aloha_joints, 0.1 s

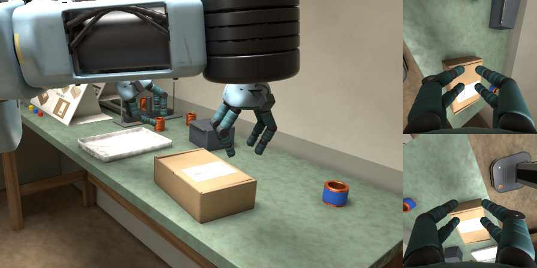R joints 100 45 -98 100 98 -83 -111, 489 -158 205, 3 8 -100, -97 25 -1, 39, tips 19 -28 131, 19 28 131, -19 28 131, -19 -28 131. L joints 110 54 -118 136 -126 71 91, 457 161 185, 57 0 -82, 82 0 57, 18, tips 19 17 131, 19 -17 131, -19 -17 131, -19 17 131. Torso joints 751. Base. Camera 55 -698 454, 51 80 -32, 85 -52 4
[1.924, 0.940, -2.053, 2.378, -2.208, 1.237, 1.591, 0.16, 0.019, 0.017, 0.131, 0.019, -0.017, 0.131, -0.019, -0.017, 0.131, -0.019, 0.017, 0.131, 1.749, 0.778, -1.710, 1.748, 1.716, -1.452, -1.934, 0.35, 0.019, -0.028, 0.131, 0.019, 0.028, 0.131, -0.019, 0.028, 0.131, -0.019, -0.028, 0.131, 0.751, 0.000, 0.000, 0.000]

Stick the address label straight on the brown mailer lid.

done
